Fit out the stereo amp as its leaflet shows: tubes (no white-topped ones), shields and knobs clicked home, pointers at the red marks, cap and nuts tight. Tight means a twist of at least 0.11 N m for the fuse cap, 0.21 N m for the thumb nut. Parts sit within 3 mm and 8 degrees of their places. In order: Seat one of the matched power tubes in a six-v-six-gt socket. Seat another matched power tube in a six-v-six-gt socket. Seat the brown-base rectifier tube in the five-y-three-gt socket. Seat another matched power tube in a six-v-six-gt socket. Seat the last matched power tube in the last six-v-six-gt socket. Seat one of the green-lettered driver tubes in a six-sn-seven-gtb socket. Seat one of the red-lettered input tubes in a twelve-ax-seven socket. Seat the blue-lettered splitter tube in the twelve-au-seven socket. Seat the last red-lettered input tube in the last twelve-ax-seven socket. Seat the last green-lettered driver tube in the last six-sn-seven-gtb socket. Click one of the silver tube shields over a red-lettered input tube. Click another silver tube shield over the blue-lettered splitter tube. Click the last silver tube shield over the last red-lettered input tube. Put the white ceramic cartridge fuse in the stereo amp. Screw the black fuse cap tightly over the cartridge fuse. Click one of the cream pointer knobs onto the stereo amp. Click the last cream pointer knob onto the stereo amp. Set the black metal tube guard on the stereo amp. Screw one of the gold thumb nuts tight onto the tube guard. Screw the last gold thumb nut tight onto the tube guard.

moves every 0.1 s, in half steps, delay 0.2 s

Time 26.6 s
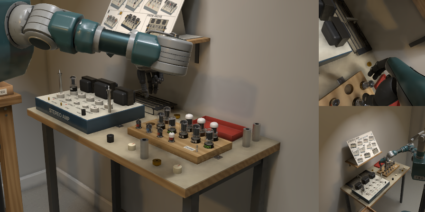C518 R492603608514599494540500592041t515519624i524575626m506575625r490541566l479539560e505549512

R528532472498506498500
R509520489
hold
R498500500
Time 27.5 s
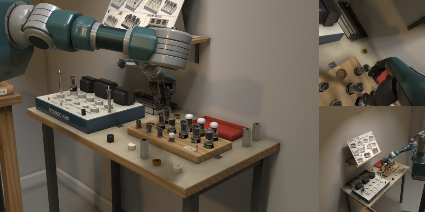C518 R501610600515599492545500590041t515519624i524575626m506575625r490541566l479539560e504544503

R494546498
R496542500
R498532498
R498516498
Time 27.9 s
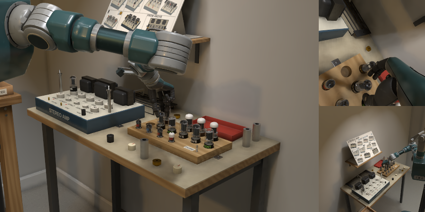C518 R500618600516598492545500589041t515519624i524575626m506575625r490541566l479539560e504547504

hold
hold
hold
hold
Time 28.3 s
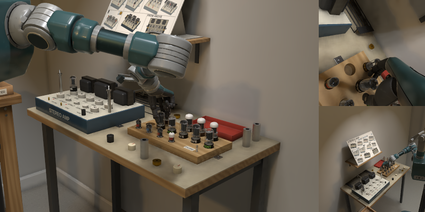C518 R500623599516598492545500589041t515519624i524575626m506575625r490541566l479539560e504548505

hold
R498496500
hold
R498498500
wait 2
Rt500503500i500496500m500497500
Rt500505500i500494500m500495500
Rt500505500i500494500m500495500
Rt500504500i500493500m500495500
